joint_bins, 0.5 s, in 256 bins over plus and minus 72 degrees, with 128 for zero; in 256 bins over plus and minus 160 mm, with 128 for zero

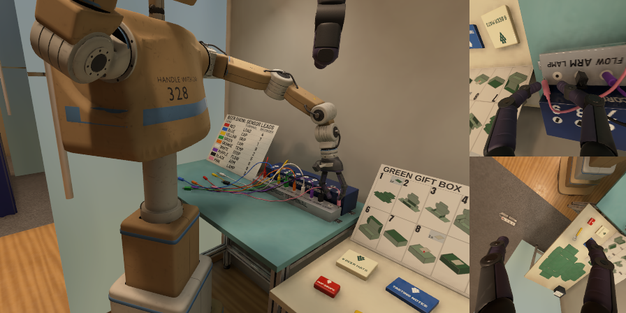R joints 151 5 146 70 59 76 116, 418 -398 1372, 0 0 -100, 0 100 0, 126, tips 0 -74 146, 0 74 147. L joints 77 29 -109 53 -47 5 79, 531 321 926, 23 -12 -97, -74 62 -25, 25, tips 0 24 146, 0 -18 147. Torso joints 669. Base. Camera 413 -678 1352, -25 92 -29, 96 27 3

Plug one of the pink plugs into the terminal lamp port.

128 128 128 128 128 128 128 255 128 128 128 128 128 128 122 123 137 101 125 149 139 44 128 125 128 128 128 128 128 128 128 128
